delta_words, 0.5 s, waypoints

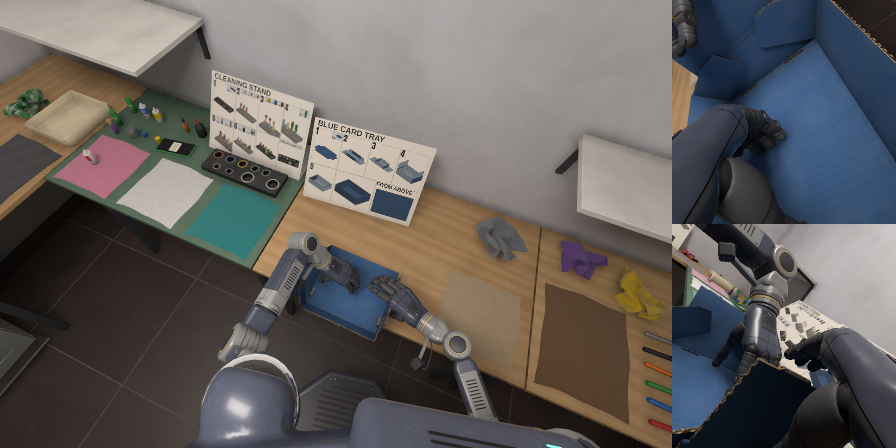R 177 905 271, -46 77 45, -55 -64 53, 96, tips 15 -11 123, 21 105 125, 4 107 126, -13 107 122, -28 104 102. L 53 988 342, 1 100 1, -95 1 32, 86, tips 15 6 124, 21 -97 125, 5 -95 124, -13 -98 121, -28 -98 106. Base. Camera 1004, 4 86 50, 100 -5 0

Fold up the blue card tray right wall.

R right 56 up 3 near 26 tipaway 0t501502500i500502500m500500500r500500500l500500500 L left 2 down 18 near 1 tipleft 1 close 3t500497501i500501501m499498501r500500500l500500500
